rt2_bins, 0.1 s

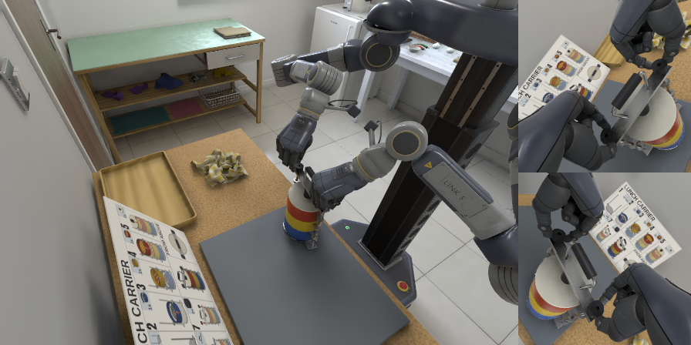R 416 -109 208, 0 -1 -100, 92 38 -1, 7, tips 10 28 124, 16 56 124, 7 44 72, -10 41 64, -21 40 58. L 433 33 206, 0 0 -100, -85 52 0, 10, tips 15 -27 124, 16 -59 125, 6 -45 63, -10 -43 56, -22 -42 51. Base. Camera 782 318 707, -37 -62 -69, -87 49 2

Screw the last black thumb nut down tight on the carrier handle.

0 128 128 128 128 128 128 207 128 128 128 128 129 127 128 128 128 128 128 128 128 128 128 128 128 128 128 128 128 255 128 128 128 128 128 128 128 128 128 128 128 128 128 128 128 128 128 128
